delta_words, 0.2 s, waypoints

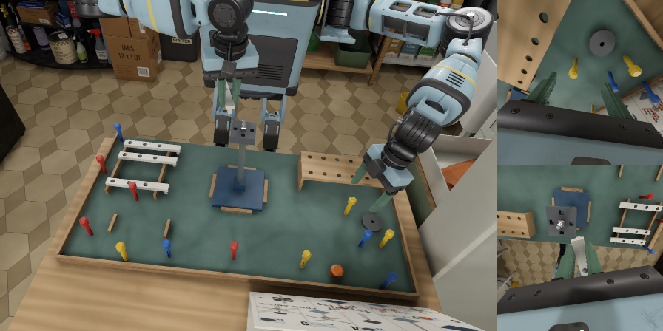R -14 483 624, 0 100 0, -97 0 -23, 19. L 338 666 511, -23 97 -7, 33 1 -95, 79. Base. Camera 1630, 5 75 66, 100 -7 0

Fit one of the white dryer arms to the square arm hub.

R right 29 up 18 cw 12 close 9 L right 39 down 38 near 14 tipaway 3 ccw 4 tipright 10 B500500500
